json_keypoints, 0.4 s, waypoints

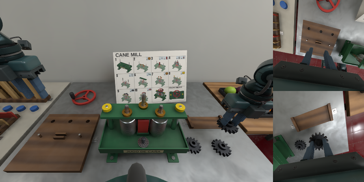R 361 -352 95, 0 -1 -100, -8 -100 1, 28. L 383 329 211, 0 0 -100, 1 -100 0, 37. Base. Head 0 38. Camera 116 0 433, 79 0 -61, 0 -100 0
{"right": {"points": [360.4, -351.0, 215.1, 363.0, -328.1, 94.9, 359.0, -375.6, 95.2]}, "left": {"points": [383.7, 329.8, 331.3, 383.3, 300.6, 211.4, 382.9, 358.1, 211.2]}, "base": [0.0, 0.0, 0.000], "head": [0.002, 0.660]}

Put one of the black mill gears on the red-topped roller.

{"right": {"points": [368.0, -243.6, 311.9, 369.1, -234.0, 191.9, 367.7, -253.9, 191.9]}, "left": {"points": [383.6, 330.1, 331.2, 383.3, 301.0, 211.3, 382.8, 358.1, 211.1]}, "head": [0.000, 0.660]}
